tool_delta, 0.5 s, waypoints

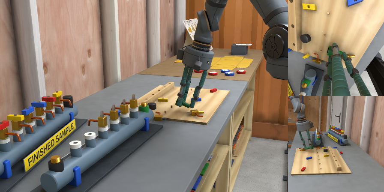R 143 347 1169, -24 97 8, 80 15 59, 39. Base. Camera 397, -1 27 96, 100 2 0

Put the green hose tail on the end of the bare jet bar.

R504461467535499556462
